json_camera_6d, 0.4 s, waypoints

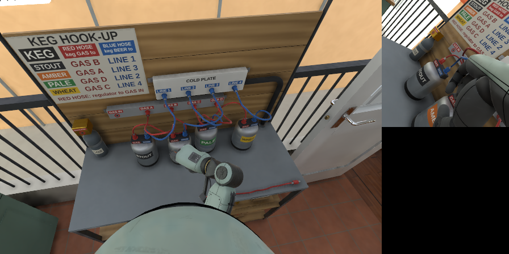R -35 154 779, -19 29 94, -78 -62 3, 14, tips 22 33 128, 23 80 130, 7 52 89, -13 48 80. Base. Camera 946, 0 -63 -78
{"arm": {"position": [-0.035, 0.154, 0.779], "rotation": [-0.590, 0.729, -0.346, -0.784, -0.619, 0.032], "gripper": 0.014, "thumb": [0.022, 0.033, 0.128], "index": [0.023, 0.080, 0.130], "middle": [0.007, 0.052, 0.089], "ring": [-0.013, 0.048, 0.080]}, "base": [0.000, 0.000, 0.000]}

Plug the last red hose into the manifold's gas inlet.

{"arm": {"position": [0.022, 0.201, 0.801], "rotation": [-0.743, 0.375, -0.555, -0.591, -0.757, 0.279], "gripper": 0.014, "thumb": [0.022, 0.033, 0.128], "index": [0.023, 0.080, 0.130], "middle": [0.007, 0.052, 0.089], "ring": [-0.013, 0.048, 0.079]}, "base": [0.000, 0.000, 0.000]}
